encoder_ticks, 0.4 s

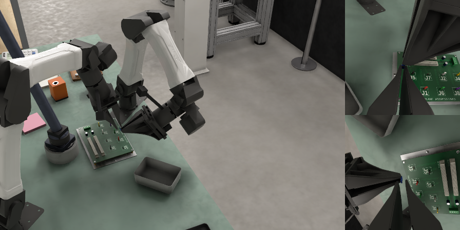R joints 84 18 84 65 104 -52, 173 67 131, 26 18 -95, -66 -68 -31, 10. L joints 22 17 119 76 36 48, 189 77 113, -60 -62 -50, -70 71 -5, 4. Camera 720 -691 916, -34 70 -63, 90 44 0
3007,2252,3009,2792,3233,1451,10,2303,2239,3406,2918,2462,2597,4

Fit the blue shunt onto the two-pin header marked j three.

3007,2252,3009,2791,3233,1445,10,2303,2230,3407,2922,2456,2602,2
